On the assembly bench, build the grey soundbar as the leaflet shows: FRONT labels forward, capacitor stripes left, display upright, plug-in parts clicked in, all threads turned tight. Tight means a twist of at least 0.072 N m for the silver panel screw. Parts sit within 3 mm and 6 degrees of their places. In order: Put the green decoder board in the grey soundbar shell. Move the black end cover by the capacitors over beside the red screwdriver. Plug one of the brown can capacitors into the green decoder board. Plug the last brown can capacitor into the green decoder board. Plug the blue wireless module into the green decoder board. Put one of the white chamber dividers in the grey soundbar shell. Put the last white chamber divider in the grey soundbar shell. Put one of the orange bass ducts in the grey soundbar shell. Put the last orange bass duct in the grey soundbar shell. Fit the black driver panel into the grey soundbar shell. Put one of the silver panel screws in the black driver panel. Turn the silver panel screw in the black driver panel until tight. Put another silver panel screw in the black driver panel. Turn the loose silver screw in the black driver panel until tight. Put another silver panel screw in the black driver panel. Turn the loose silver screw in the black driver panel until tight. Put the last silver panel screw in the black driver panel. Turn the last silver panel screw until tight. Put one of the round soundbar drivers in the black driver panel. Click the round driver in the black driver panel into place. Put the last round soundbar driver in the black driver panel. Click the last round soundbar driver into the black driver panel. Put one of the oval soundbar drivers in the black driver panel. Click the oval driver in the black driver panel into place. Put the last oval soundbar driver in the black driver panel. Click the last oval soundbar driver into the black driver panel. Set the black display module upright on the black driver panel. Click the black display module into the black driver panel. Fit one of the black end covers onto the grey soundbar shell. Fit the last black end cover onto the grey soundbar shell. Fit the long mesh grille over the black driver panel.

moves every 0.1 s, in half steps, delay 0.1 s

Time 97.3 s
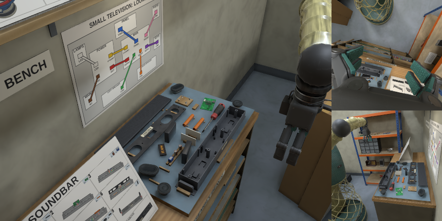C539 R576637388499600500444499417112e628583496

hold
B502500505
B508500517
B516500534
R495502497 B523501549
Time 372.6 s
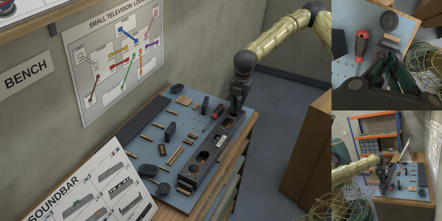C539 R576703510500600500586500448008e667630586

hold
hold
R502500499500490500500
R504500498500454500500
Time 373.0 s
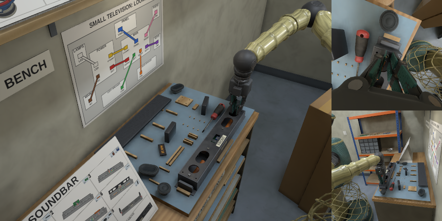C539 R576703510500600500587500451015e667630586

R507500496500416500500
R510498497498400501500e510512501
R511498499498398501500e513514502
R512500501500398500500e514510504
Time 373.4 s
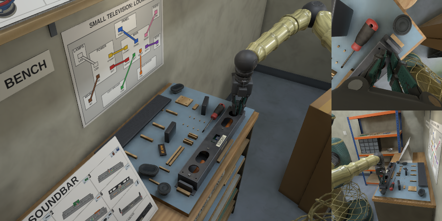C539 R577703509500600499599501516015e669631586

R510500501500396500500e514508504
R509500504500398500500
R506500506500398500500
R506500506500398500500
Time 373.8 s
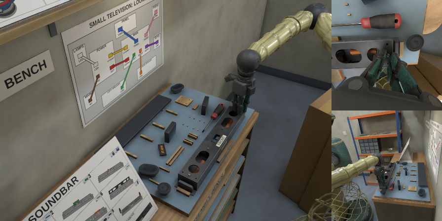C539 R579703510500600500567500574015e672633586

R504500507500398500500
R503500510500402500500
R501500511500402500500
R499500510500402500500
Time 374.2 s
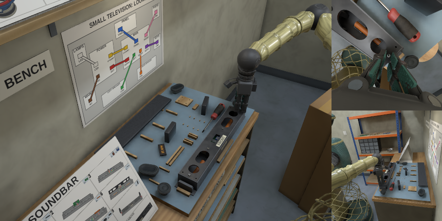C539 R580703512500600500499500600015e674634587

R497500506500402500500
R494500506500400500500e501506502
R492500507498398501500e504510503
R492500507498396501500
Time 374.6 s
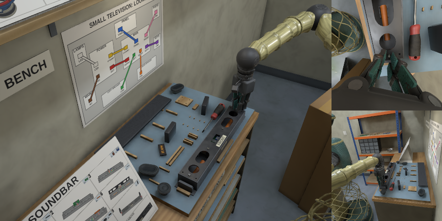C539 R579703514500600499425500566015e674635587

R490500503500398500500
R489498501500398500500
R490498499501396502500
R490500499501396502500
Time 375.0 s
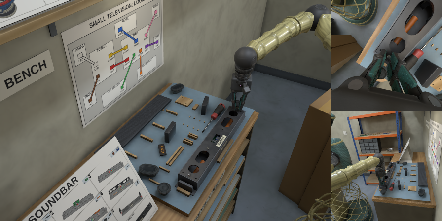C539 R577703515500600499400500505015e673634587

R491500496500398500500
R490500494500398500500e488500499
R491500491500396500500e489502501
R495500491500394500500
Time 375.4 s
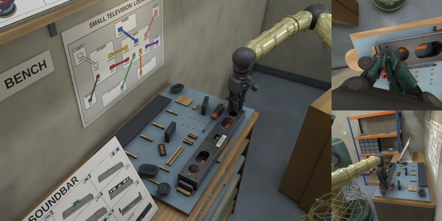C539 R575703514500600500432500427015e670634586

R494500489500392500500
R496500488500392500500
R498500488498394501500
R502500487498392501500
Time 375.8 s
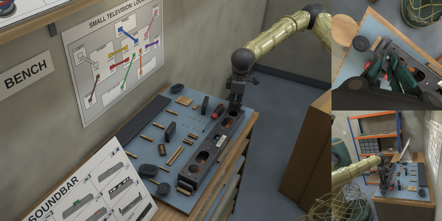C539 R574703512500600500495500400015e668632586

R503500489500408500485
R501500493500450500500
hold
hold
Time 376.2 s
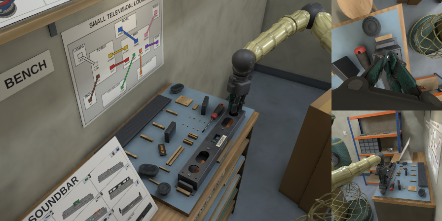C539 R574703511500600500546500411008e667632586

R500500500500518500500
R497500504500558500500e506506503
R498500508500592500500
R499500510500606500500
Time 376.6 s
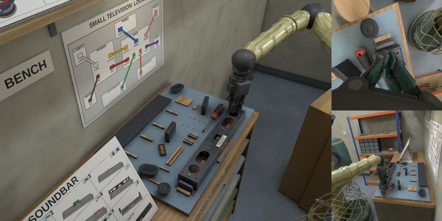C539 R574703512500600500519500402007e668632586

R501500511500606500500
R503500510500608500500
R505500509502608499500e511508503
R508500507502606499500
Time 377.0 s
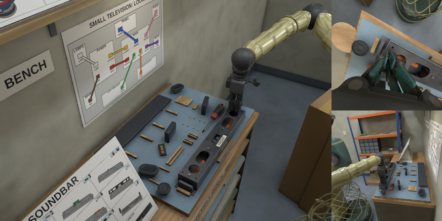C539 R575703514500600499435499424007e670633586

R510500506502604499500
R511500503501602497500
R510500501499602498500
R511500499500602500500
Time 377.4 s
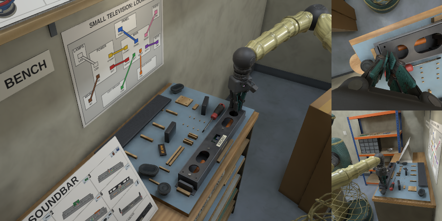C539 R576703515500600500402500482007e673634587

R511500499502602499500
R510500497502602499500
R509500495500602500500e504508500
R508500493499602498500e503508501
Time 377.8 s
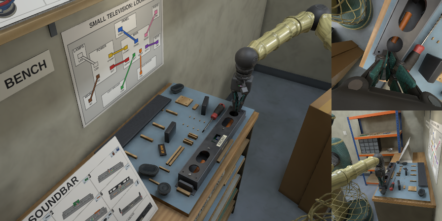C539 R578703515499600500416500555007e674635587

R507500492499602498500
R506500490500600500500
R503500489502598499500
R501500488499598498500
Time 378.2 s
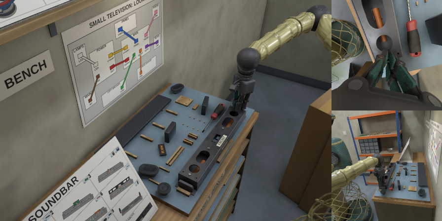C539 R580703513499600500477500597007e674634587

R501500488499598498500
R498500488500600500500
R496500488500600500500e487498498
R494500489500602500500e485500497
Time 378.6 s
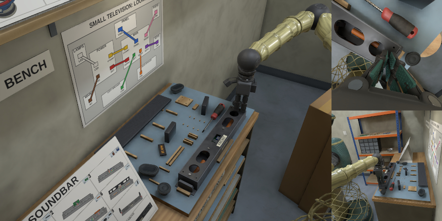C539 R580703511500600500549500587007e672633586

R493500490500602500500
R491500491500602500500
R490500494500604500500
R489500497500602500500
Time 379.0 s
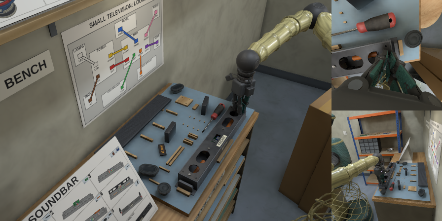C539 R578703509500600500598500520007e669631586

R488500499500602500500
R489500501500604500500e493500499
R491500500500580500500
R496500500500538500500
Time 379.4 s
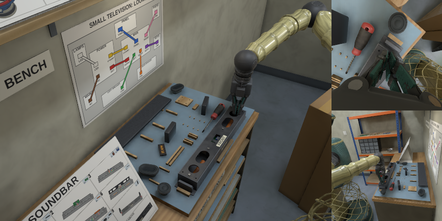C539 R576703510500600500590500457007e667630586

R499500498500510500500
hold
hold
R499500498500500500510
